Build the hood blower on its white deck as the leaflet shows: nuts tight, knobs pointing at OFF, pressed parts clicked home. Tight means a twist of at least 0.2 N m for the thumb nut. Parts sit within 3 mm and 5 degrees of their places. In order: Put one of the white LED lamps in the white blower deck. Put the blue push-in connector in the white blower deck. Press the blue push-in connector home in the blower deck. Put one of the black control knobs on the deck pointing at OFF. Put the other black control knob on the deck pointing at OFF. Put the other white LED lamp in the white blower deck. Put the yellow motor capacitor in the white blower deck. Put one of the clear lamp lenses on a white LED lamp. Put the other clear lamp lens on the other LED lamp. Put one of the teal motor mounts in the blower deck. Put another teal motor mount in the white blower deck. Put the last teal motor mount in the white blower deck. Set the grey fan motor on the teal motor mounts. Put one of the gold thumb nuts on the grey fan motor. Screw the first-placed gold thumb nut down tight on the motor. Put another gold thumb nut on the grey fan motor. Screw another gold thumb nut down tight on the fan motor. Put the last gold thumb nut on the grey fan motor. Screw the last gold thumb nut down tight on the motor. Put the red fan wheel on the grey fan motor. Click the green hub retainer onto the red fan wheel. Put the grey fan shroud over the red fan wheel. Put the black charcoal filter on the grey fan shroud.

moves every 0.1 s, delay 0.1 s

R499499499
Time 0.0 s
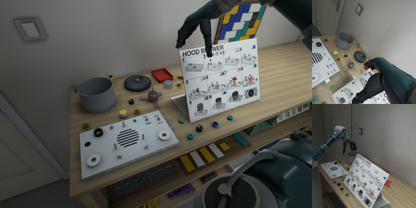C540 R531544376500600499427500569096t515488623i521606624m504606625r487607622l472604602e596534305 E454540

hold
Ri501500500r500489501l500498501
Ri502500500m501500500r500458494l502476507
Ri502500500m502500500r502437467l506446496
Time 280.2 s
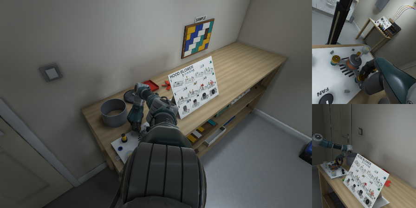C543 R475674387498600494470494405015t515532624i525564625m505561624r490543556l478542551e505598344 E417543

hold
hold
hold
hold
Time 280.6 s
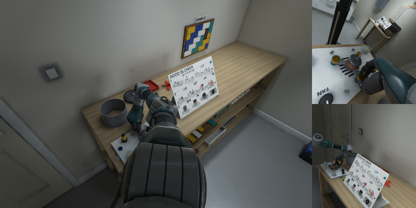C543 R475674387499600495470494405015t515532624i525564625m505561624r490543556l478542551e505598344 E417543

hold
R501499496500521499500t501514496i498491498m500494498
R501499496500542498500t502523492i497486496m500490496r500500501
R502498496499551498500t502525490
R501498497499548498500t503518494i498490497m500495498r500499500
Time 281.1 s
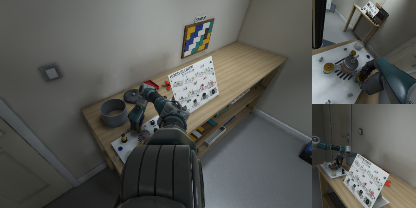C543 R475674386499600495437496423013t513533623i524563625m505558624r490543556l478542551e516601340 E417543

R500498497499532499500t503506498i500497499m500498499r500500499
R500498497500513500500t503499500i500501500m500501500
R499499496499503497500t503498500i500502500m500501500
R499500495499499493500t503498500i500503500m500502500
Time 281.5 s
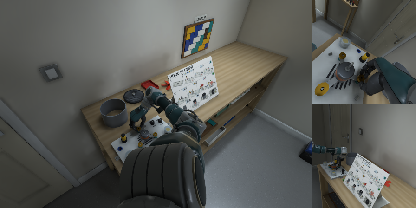C543 R475674386499600495412497452016t512531624i525564625m505560624r490543556l478542551e529606333 E417543

Rt502499500i500503500m500503500
R500499496499500498500t503499500i500503500m500504500
R501499497i500501500
hold
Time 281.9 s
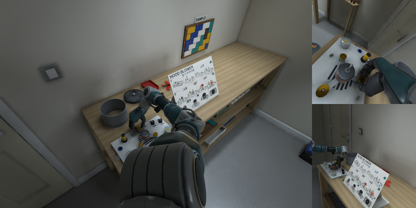C543 R475674386505600493413501452023t513527624i525567625m505563624r490543556l478542551e528605334 E417543

R499499499
R496500498500499500500m500499500
R493500495
R495499490t499501500
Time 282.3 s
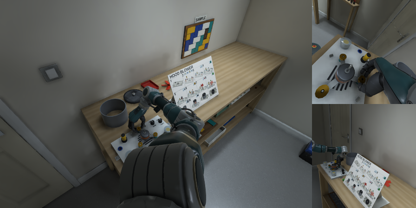C543 R475674386505600493413501451024t515526624i525567625m505564624r490543556l478542551e528605334 E417543

R497499485t499504499
R494499484t500508499
R488499486t501510498
R484499492t500512498
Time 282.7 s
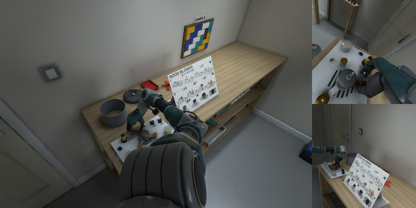C543 R472674380506600493413502451030t515520625i525567625m505563624r490543556l478542551e530607332 E417543

R482500499t498513497
R485501507t496509498
R490502512t497502500m500503500r500499501l500499501
R498500513t500495501i499501500m501504500r500497503l500500503
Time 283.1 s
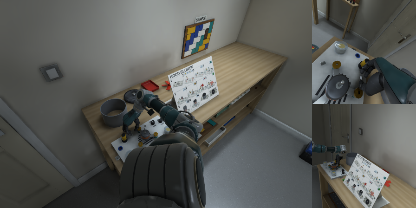C543 R467674382505600493413501451017t514533622i525567625m505563624r490543556l478542551e527607333 E417543

R505499511t501493502m501504501r500498506l500499504
R510499508t501494501r500499504l501497504
R514499503t501496501l501497504
R516499497t501495501m500501500r500500502
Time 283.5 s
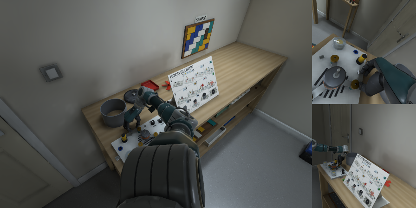C543 R469674386505600493413501451023t514529623i524568625m506567625r490541561l478539556e523605336 E417543

R515498491
R511498485t505494501r500500502l500501501
R505498482t508498501r500500502l500501501
R497499482t510502500r500500502
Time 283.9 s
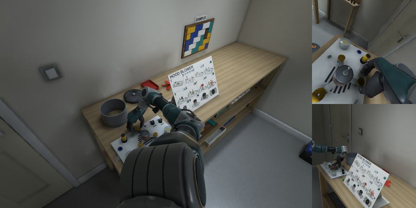C543 R473674383505600494413501451034t510519625i524568625m506568625r490541563l478539558e528606333 E417543

R490499485t507506500
R485500493t503508499
R484501500t500507499
R487501506t498505499
